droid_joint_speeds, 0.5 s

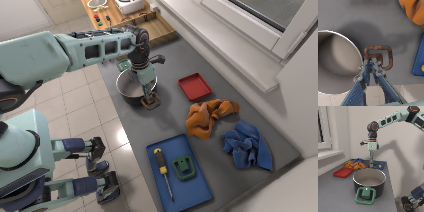R joints 39 48 58 93 -44 64 -159, 559 -11 123, 0 0 -100, 16 -99 0, 7. Torso joints 329. Base. Camera 436 -413 680, 20 49 -85, 87 -49 -7

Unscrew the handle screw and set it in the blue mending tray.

[0.07, -0.11, 0.00, -0.05, 0.12, 0.08, 0.14, 1.00, 0.000, 0.000, 0.000, 0.000]
